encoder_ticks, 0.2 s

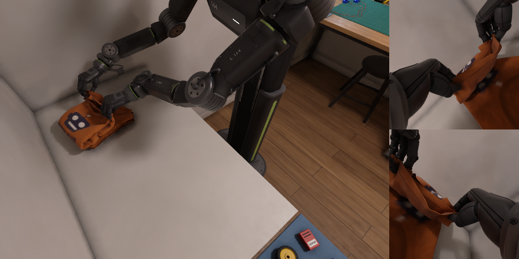R joints 12 25 -9 73 81 -27 -61, 599 -259 110, 48 21 -85, 78 36 52, 1, tips 13 34 103, 13 49 105, 2 47 106, -11 40 102, -23 43 92. L joints 44 -4 -92 62 -27 -64 101, 553 -120 108, 52 -4 -85, -85 7 -52, 1, tips 14 -33 103, 17 -47 106, 6 -47 107, -11 -39 102, -23 -40 92. Torso joints 861. Base. Camera 529 539 738, -29 -54 -79, -88 48 -1
2187,2330,1942,2880,2970,1743,1354,1,13,34,103,13,49,105,2,47,106,-11,40,102,-23,43,92,2553,2006,997,2750,1743,1319,3200,1,14,-33,103,17,-47,106,6,-47,107,-11,-39,102,-23,-40,92,861,0,0,2048

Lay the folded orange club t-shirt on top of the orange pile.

2154,2317,1972,2873,3048,1741,1250,0,17,58,90,16,32,98,4,37,101,-11,40,102,-23,43,92,2525,1995,982,2731,1693,1315,3235,0,17,-59,90,16,-29,98,4,-34,100,-11,-38,102,-23,-40,92,861,0,0,2048
